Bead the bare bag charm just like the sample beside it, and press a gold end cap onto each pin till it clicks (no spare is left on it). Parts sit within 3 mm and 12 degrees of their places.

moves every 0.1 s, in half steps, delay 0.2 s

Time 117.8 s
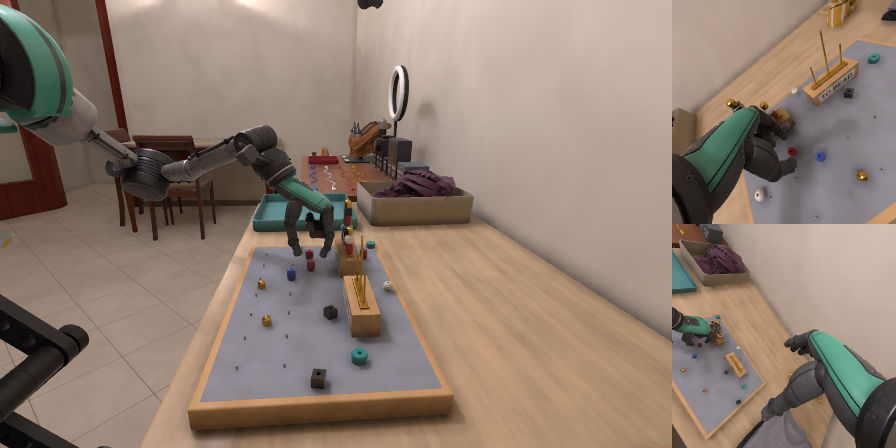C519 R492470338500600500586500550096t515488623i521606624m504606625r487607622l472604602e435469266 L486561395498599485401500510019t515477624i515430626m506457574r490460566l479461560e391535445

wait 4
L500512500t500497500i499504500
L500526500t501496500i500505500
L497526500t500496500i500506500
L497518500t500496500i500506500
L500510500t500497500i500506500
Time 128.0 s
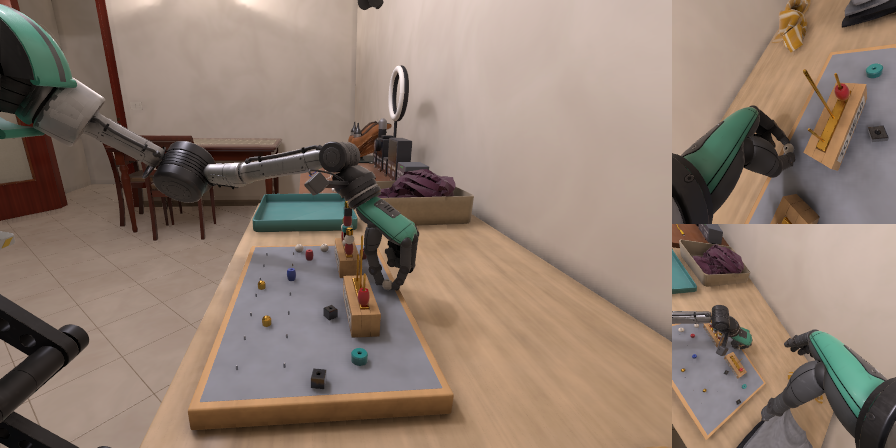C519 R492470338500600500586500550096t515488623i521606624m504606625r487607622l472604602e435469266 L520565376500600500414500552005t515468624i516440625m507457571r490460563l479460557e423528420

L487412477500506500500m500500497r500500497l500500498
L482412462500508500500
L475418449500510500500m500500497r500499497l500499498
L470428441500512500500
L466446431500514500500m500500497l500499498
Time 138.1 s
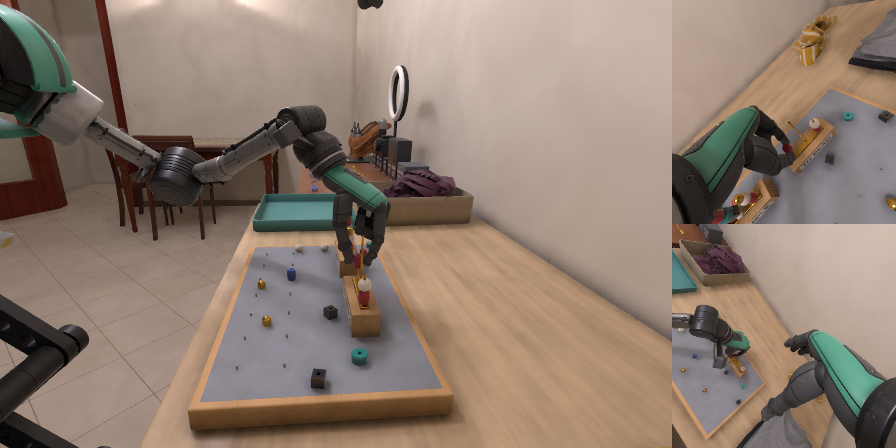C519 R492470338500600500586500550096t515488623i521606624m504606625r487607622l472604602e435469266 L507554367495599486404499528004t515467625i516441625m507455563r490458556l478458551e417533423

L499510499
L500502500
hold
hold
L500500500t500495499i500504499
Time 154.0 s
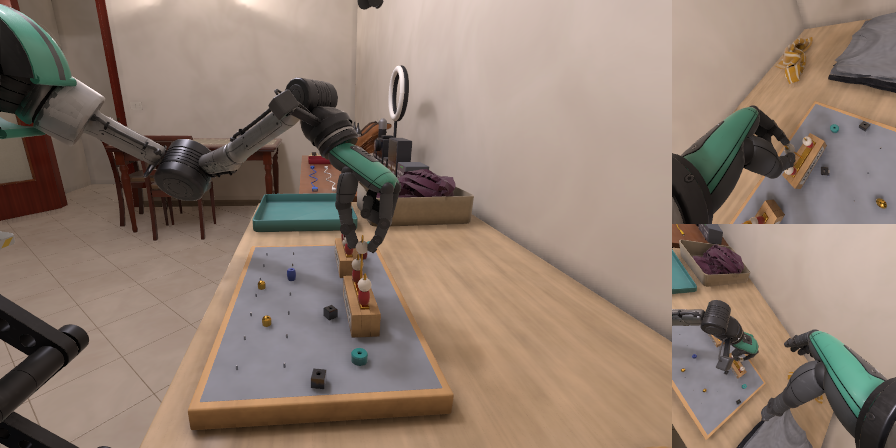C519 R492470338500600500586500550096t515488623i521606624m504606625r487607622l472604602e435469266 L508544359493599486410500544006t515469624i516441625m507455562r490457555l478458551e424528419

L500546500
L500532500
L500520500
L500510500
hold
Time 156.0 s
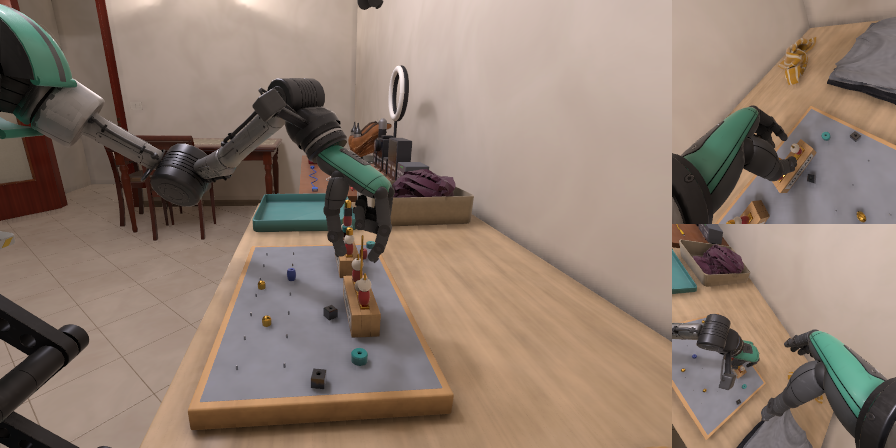C519 R492470338500600500586500550096t515488623i521606624m504606625r487607622l472604602e435469266 L504543350495599486406500535017t515475624i515430626m506457571r490460563l478461557e424530416

L464536416500478500500l500500501e498516459
L468544424500480500500m500499501r500500501e503504473
L474550442500486500500e498504480
L483552461500492500500e489512483
L491548481e489514491
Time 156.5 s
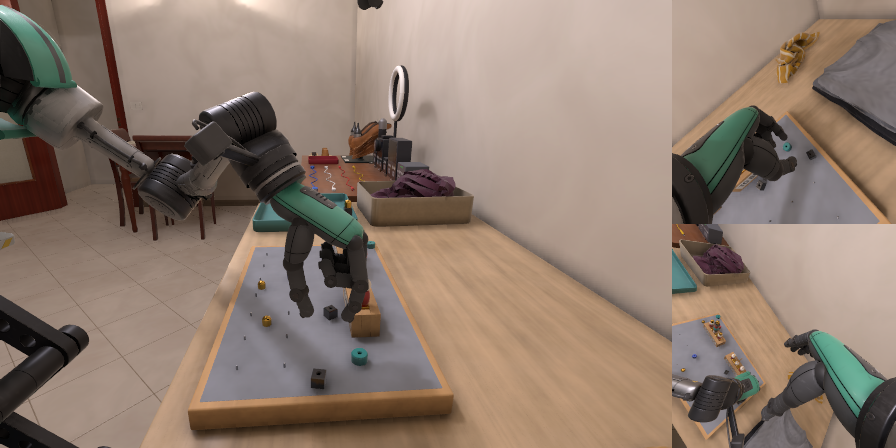C519 R492470338500600500586500550096t515488623i521606624m504606625r487607622l472604602e435469266 L494553327498599486401500515017t515475624i515430626m506457574r490460566l478461559e424533403

L497534494
L501522501
L501512501
L499506501
hold
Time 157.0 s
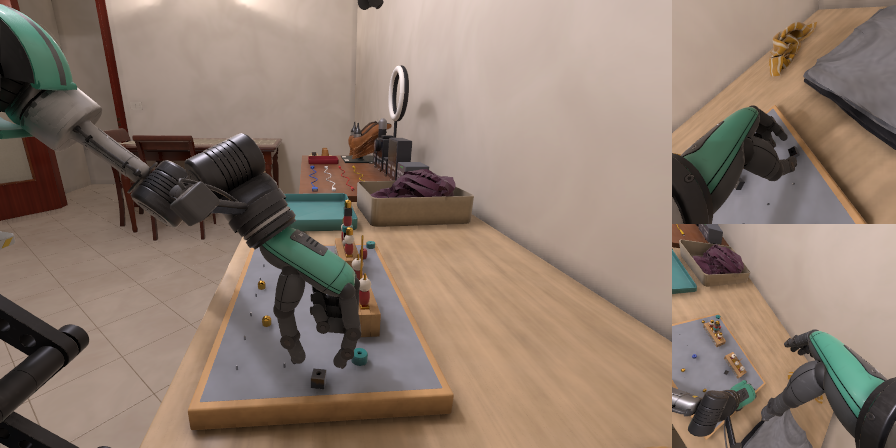C519 R492470338500600500586500550096t515488623i521606624m504606625r487607622l472604602e435469266 L493562324498599486401500513017t515475624i515430626m506457574r490460566l478461560e422536402

hold
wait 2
L500510500t500495500i500506500
L499522499
L499524499i500506500
L500518500t500496500i500506500
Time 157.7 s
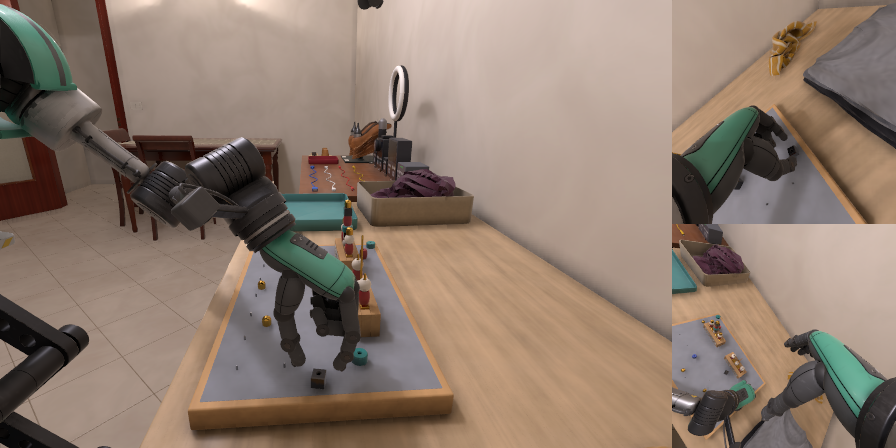C519 R492470338500600500586500550096t515488623i521606624m504606625r487607622l472604602e435469266 L493564324498599486401500513013t515473624i515433626m506457574r490460566l478461560e421537402

L500510500t500496500i501506500
L500504500t500496500i501506500
L500502500t500496500i501506500
Lt500497499i500505498r500500499
Lt501492497i501508496m500500497r500500497l501500498
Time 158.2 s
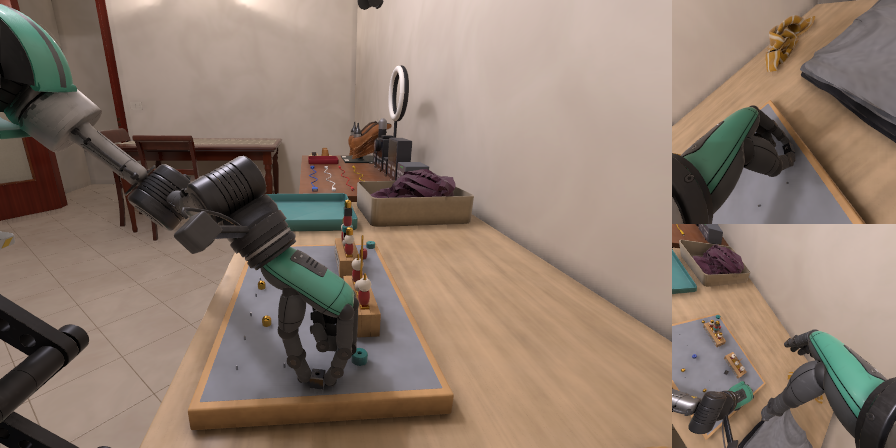C519 R492470338500600500586500550096t515488623i521606624m504606625r487607622l472604602e435469266 L493567324498599486401500513005t515468625i516441626m506456574r490460566l478461560e420537402

L499498501i502508496
L500484503t501490497i502509497m500500497r500500497l501499497
L502468509i501509498m500500497r500500497
L511446527499494499500t501491498m500500497r500500497l501500498
L520430549497490500500m500500497r500500497l500500498
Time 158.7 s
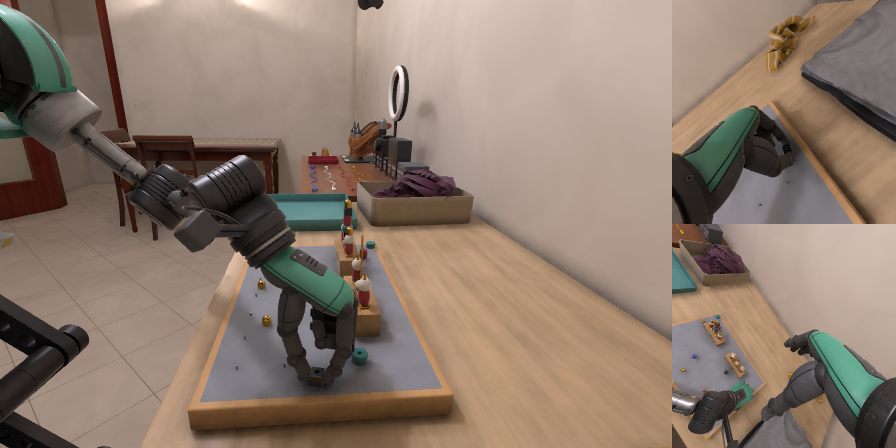C519 R492470338500600500586500550096t515488623i521606624m504606625r487607622l472604602e435469266 L493566324498599486401500513003t515467624i517442625m506456571r490460563l479461557e420537402

L525424563499488501500
L528424572500488500500m500500497r500499497l500500498
L531426575501486501500
L531428575501488501500m500500497l500499498e520466531
L528434572500488500500m500500497r499499498l500499498e516466532
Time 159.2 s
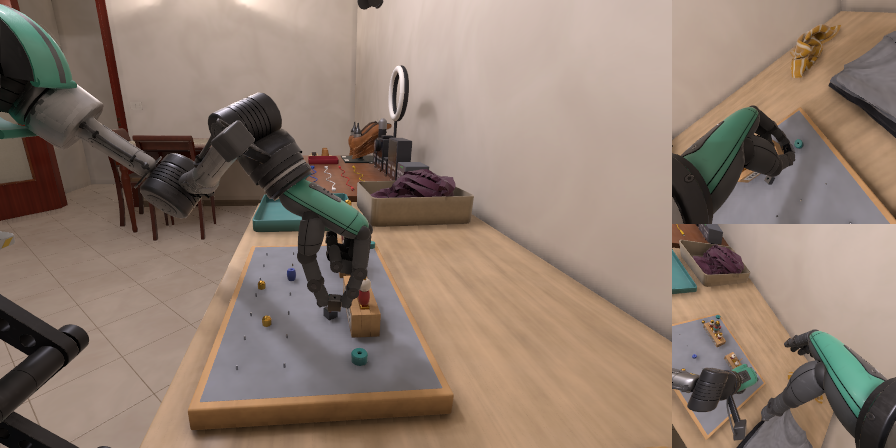C519 R492470338500600500586500550096t515488623i521606624m504606625r487607622l472604602e435469266 L499548338500599485400500505003t515467624i516442626m507456567r490460559l479460554e424532408

L527442568500488500500
L522460553501490499500
R500500500 L512478537m500499499r500498499l500499499
L508494520500498500500
L504506507
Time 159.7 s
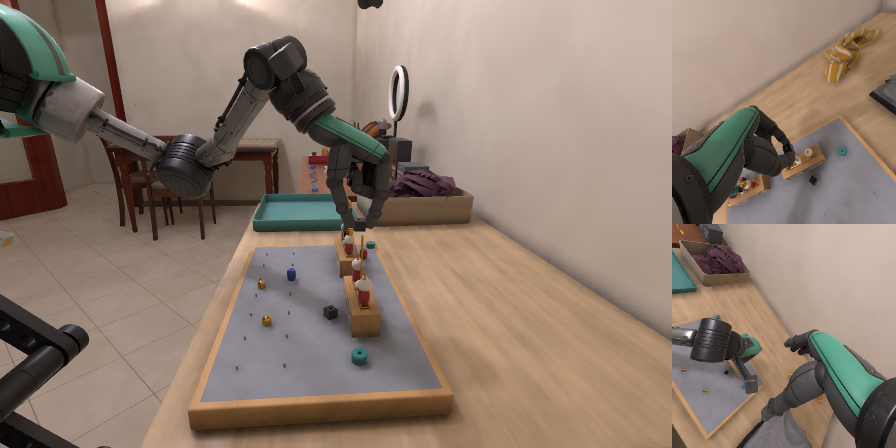C519 R492470338500600500586500550096t515488623i521606624m504606625r487607622l472604602e435469266 L506532356501599485400500493003t515467624i516442626m507456563r490459556l478459552e427525415

hold
L500502500
hold
hold
hold
L499508501
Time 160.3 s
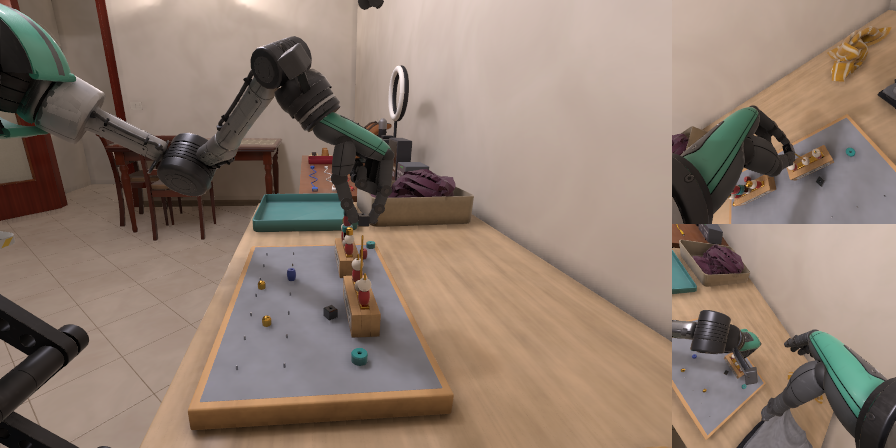C519 R492470338500600500586500550096t515488623i521606624m504606625r487607622l472604602e435469266 L507532359501599485400500493004t515467624i516442626m507455562r490457556l478458551e427525416

L499516501
L500520500
L500518500
L500520500
L499526499
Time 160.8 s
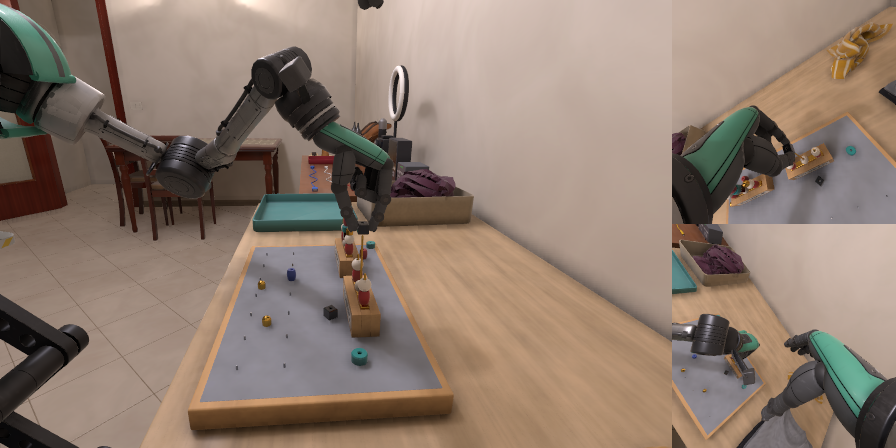C519 R492470338500600500586500550096t515488623i521606624m504606625r487607622l472604602e435469266 L507536359501599485400500493004t515467624i516442626m507455562r490457556l478458551e426526417

L499538499
L500548500
L500554500
L500550500
L500536500
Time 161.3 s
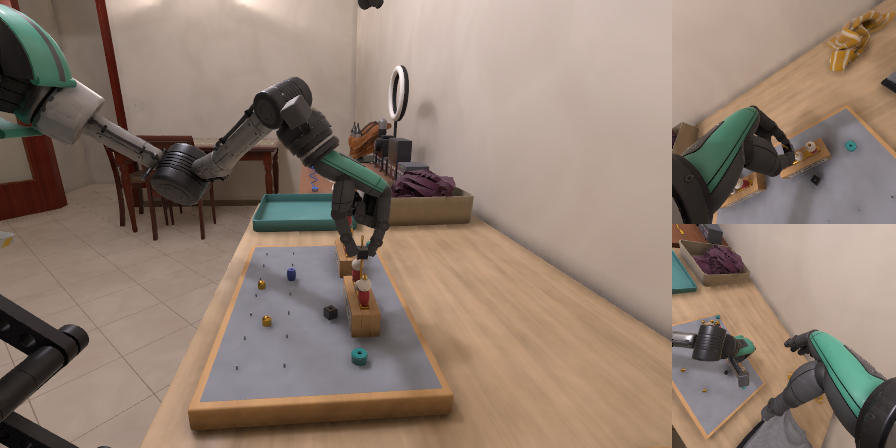C519 R492470338500600500586500550096t515488623i521606624m504606625r487607622l472604602e435469266 L507546359501599485400500493004t515467624i516442626m507455562r490457556l478458551e423529417

L500522500
L500510500
hold
hold
L499500501t500493498i501507498
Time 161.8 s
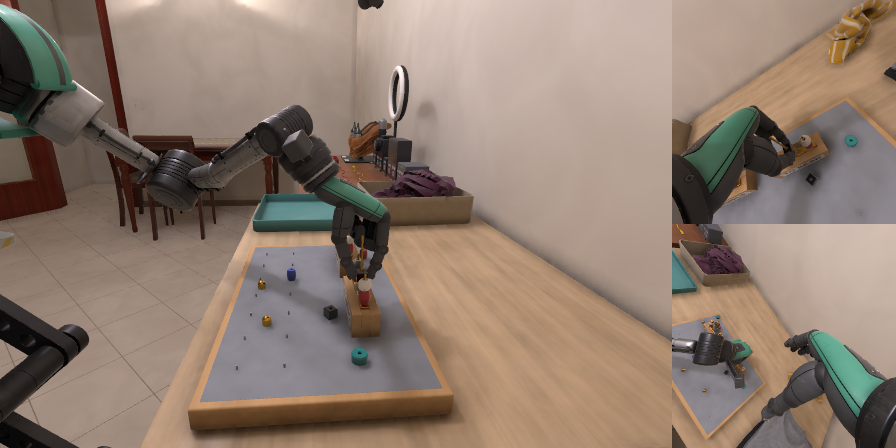C519 R492470338500600500586500550096t515488623i521606624m504606625r487607622l472604602e435469266 L507553359501599485400500493004t515467624i516442626m507455562r490457556l478458551e420533417

Lt500498499i500502499
L500500500t500501500i500499500
L500498500t500501500i500499500
L500488500t500502500i500498500
L499474499t500502500i499498500
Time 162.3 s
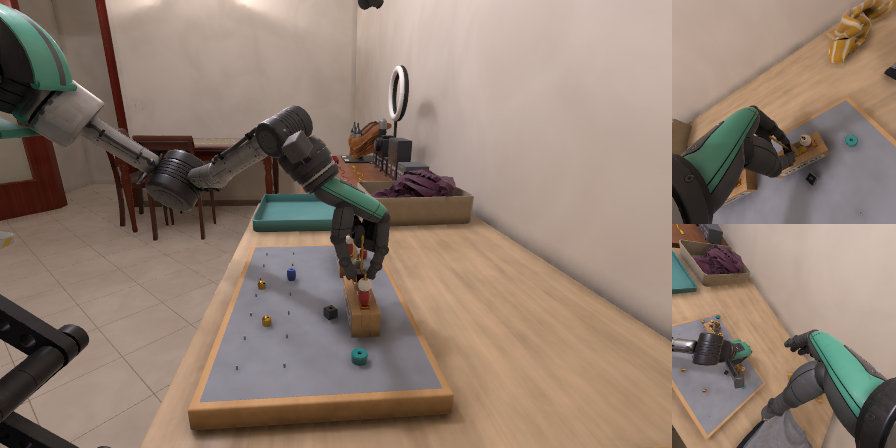C519 R492470338500600500586500550096t515488623i521606624m504606625r487607622l472604602e435469266 L507554359501599485400500493006t515469624i516441626m507455562r490457556l478458551e420533418

L499456496t500505500i499493500m500500502r500501501l500501501
L498444486500504500500t500510500i499488500r500501502
L495458459501514501500t500507500m500501507r500502506l501502505
L495484432501522501500m500501504r500501504l501501504
L493518415500526500500m500501508r500501506l501502504e514496465
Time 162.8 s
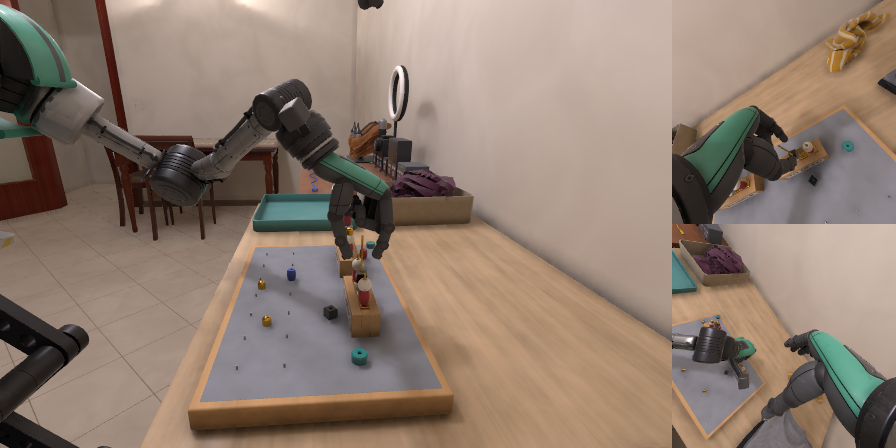C519 R492470338500600500586500550096t515488623i521606624m504606625r487607622l472604602e435469266 L507543355500599485400500497020t515478624i515429626m507456566r490458558l478460553e424529415

L493544412500526500500m500500502r500501505l501501503
L493560427500520500500m499500505
L494566446499516499500m499500502r500500502l500500502
L496558471
L498544491m500500501l500500501
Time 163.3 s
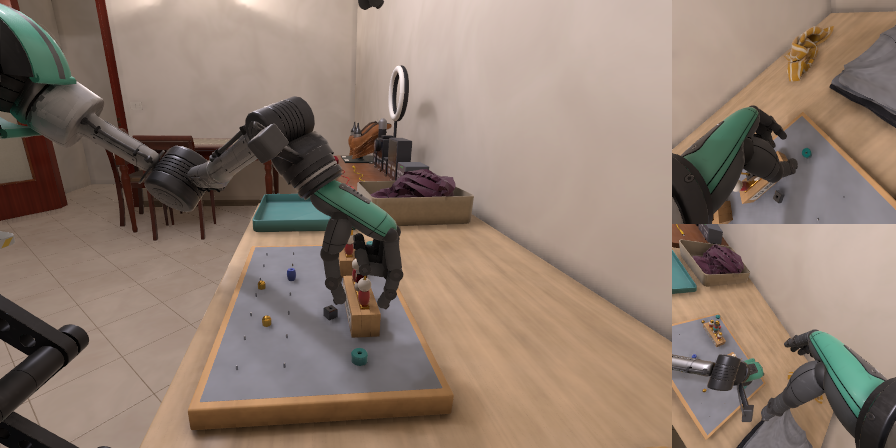C519 R492470338500600500586500550096t515488623i521606624m504606625r487607622l472604602e435469266 L505553336497599486401499517022t515479624i515427626m506457573r490460565l479461558e426530407

L500528500
L500516500500500500500
L500506500
hold
hold
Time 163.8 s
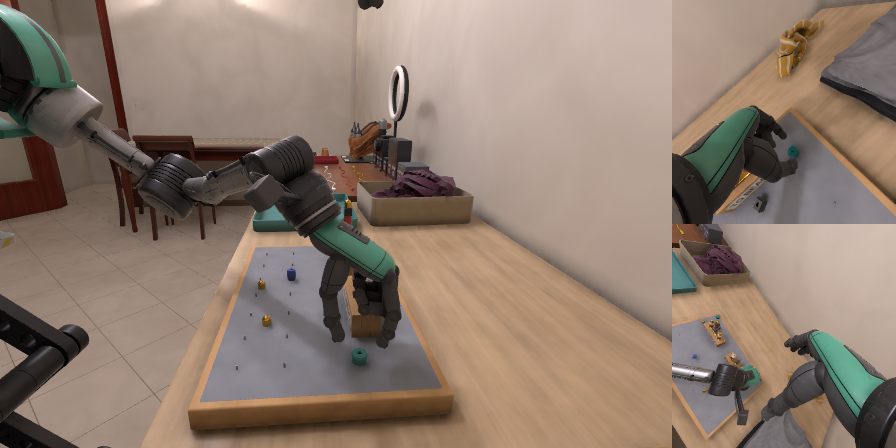C519 R492470338500600500586500550096t515488623i521606624m504606625r487607622l472604602e435469266 L505562333497599486402500519022t515479624i515427626m506457574r490460566l479461559e424533405

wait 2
L500512500t500495500i500507499
L499524501
L499524501t500495500i500507500
L500518500t500496500i500505500
L500512500t500496500i501505500
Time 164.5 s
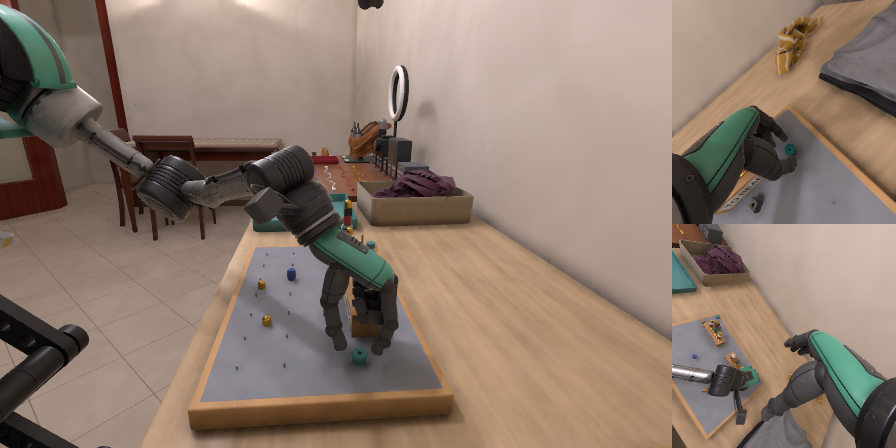C519 R492470338500600500586500550096t515488623i521606624m504606625r487607622l472604602e435469266 L505565334497599486402500519015t515474624i515433625m506457574r490460566l479461559e423534405

Lt500496500i501506500
Lt500496500
Lt500499499i500502499
Lt500494498i500506498m500500499r500500499l500499499
L500498500t501491497i501508497m500500497r500500497l501500497
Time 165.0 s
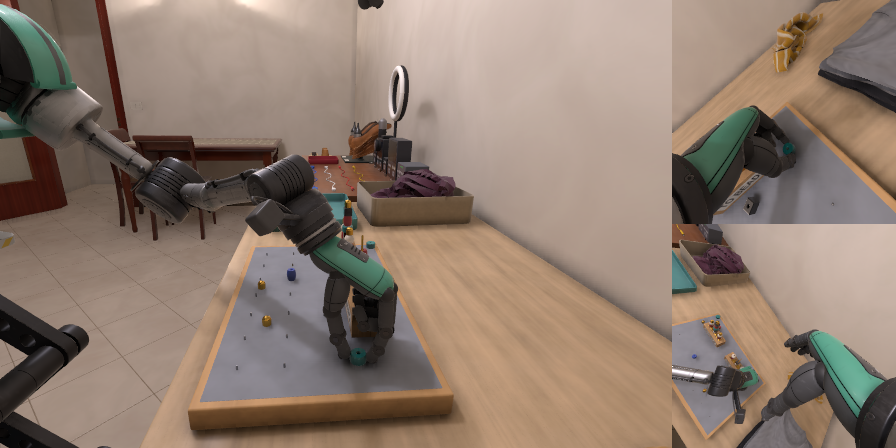C519 R492470338500600500586500550096t515488623i521606624m504606625r487607622l472604602e435469266 L505568334497599486402500519008t515471625i516438626m506457574r490460566l479461559e422535405

L500486500l501499497
L500470503i501508498m500500497r500500497
L499448514m500500497r500500497l501499498
L502430526m500500497l500500498
L504420540m500500497r500500497l500500498
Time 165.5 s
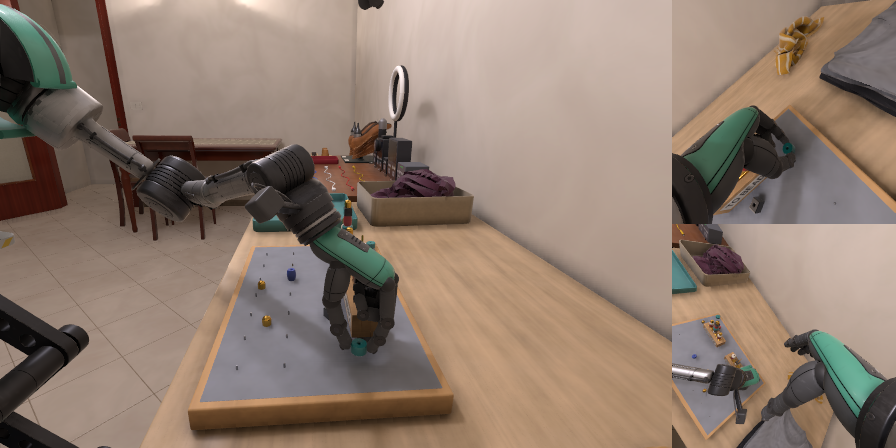C519 R492470338500600500586500550096t515488623i521606624m504606625r487607622l472604602e435469266 L505563334497599486402500519007t515470624i515439625m506456570r490460562l479460556e423534405

L503418551e515470535
L504418558m500500497r500499497l500499498
L504424561
L504434558t500493498m500500497
L505446553r499499498l500499499
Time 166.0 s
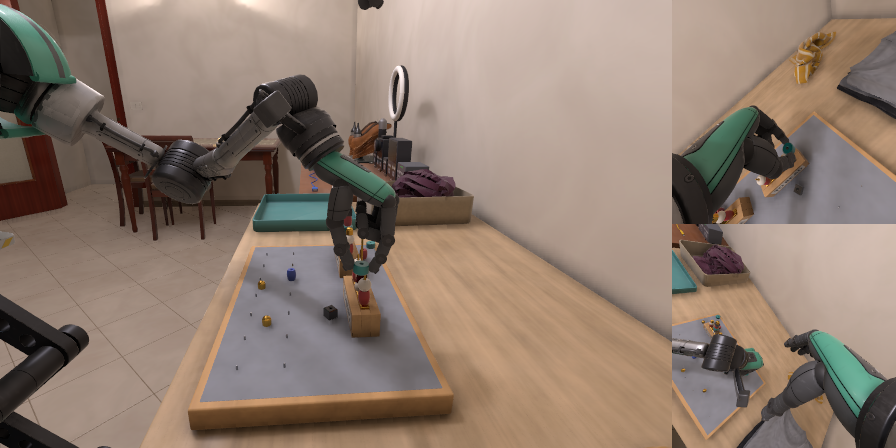C519 R492470338500600500586500550096t515488623i521606624m504606625r487607622l472604602e435469266 L506540349497599485402500519007t516469624i515439626m506456566r490459558l479459552e427526414

L504464543
L503482530m500499498
L502496517
L500506506
hold
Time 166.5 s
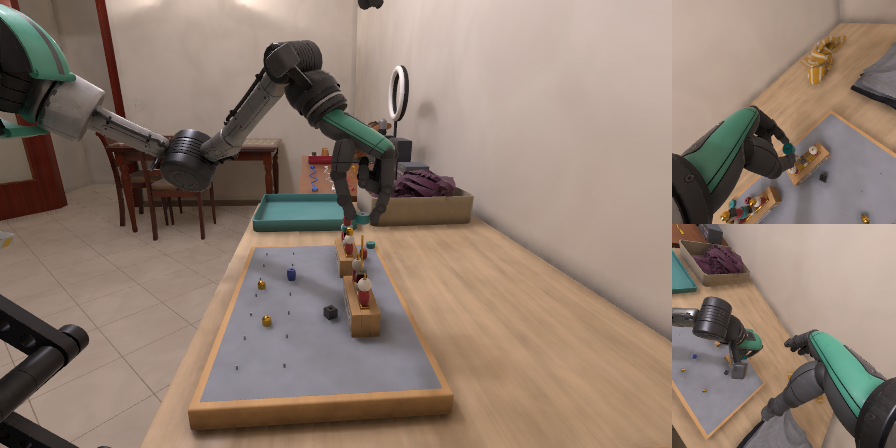C519 R492470338500600500586500550096t515488623i521606624m504606625r487607622l472604602e435469266 L507532359497599485402500519008t515470624i515439625m506455563r490458556l478458551e427523419

L500502500
hold
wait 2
L500508500500500497500
L500516500
L500518500500500497500
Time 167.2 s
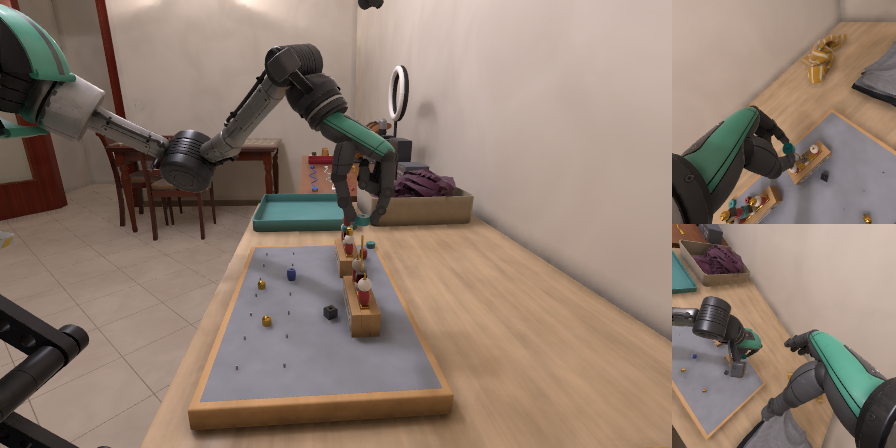C519 R492470338500600500586500550096t515488623i521606624m504606625r487607622l472604602e435469266 L507533359497599485402500519008t515470624i515439625m506455562r490458556l478458551e426524420

L500518500
L499518501
L499520501
L500528500
L500536500
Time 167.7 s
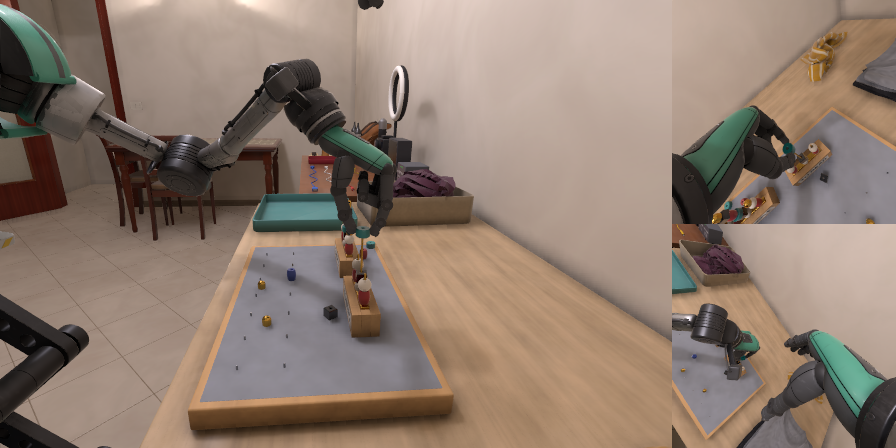C519 R492470338500600500586500550096t515488623i521606624m504606625r487607622l472604602e435469266 L507538359499599485402502519008t515470624i515439625m506455562r490458556l478458551e424526420

L500542500
L500542500
L500532500
L500520500
L499508499
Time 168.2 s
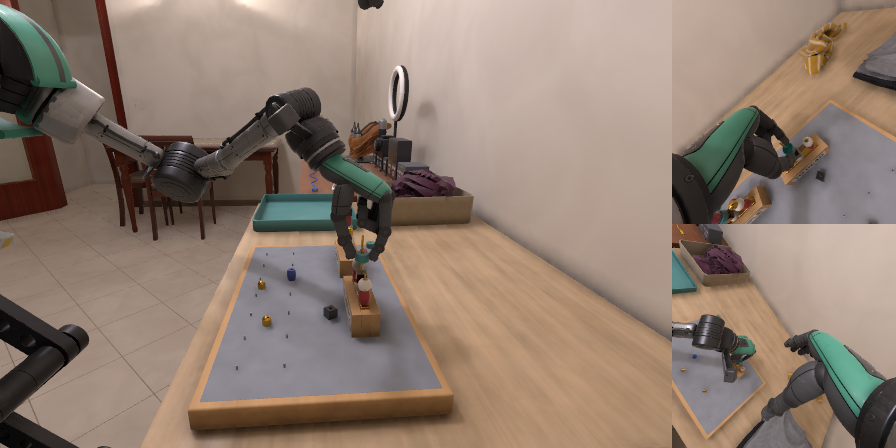C519 R492470338500600500586500550096t515488623i521606624m504606625r487607622l472604602e435469266 L507548359499599486402502519008t515470624i515439625m506455562r490458556l478458551e421530421

hold
hold
L500500500
Lt500495499i501507498r500499500
Lt500498500i500502500
